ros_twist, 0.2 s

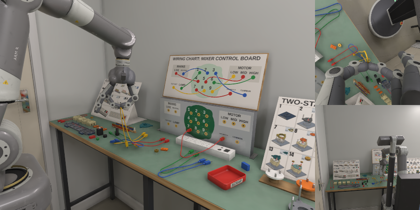R 500 100 213, -9 1 -100, -85 52 8, 0, tips 0 -9 158, 30 94 176, 0 9 160, -30 95 176. Base. Camera 47 -651 416, 65 73 -22, 75 -66 -1

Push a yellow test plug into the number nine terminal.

twist: {linear: {x: 0.009, y: -0.002, z: 0.020}, angular: {x: -0.01, y: 0.02, z: 0.17}}
gripper: {position: 0.000}
thumb: {thumb_x: 0.000, thumb_y: 0.000, thumb_z: 0.000}
index: {index_x: 0.000, index_y: 0.000, index_z: 0.000}
middle: {middle_x: 0.000, middle_y: 0.000, middle_z: 0.000}
ring: {ring_x: 0.000, ring_y: 0.000, ring_z: 0.000}
cmd_vel: {linear: {x: 0.000, y: 0.000}, angular: {z: 0.00}}
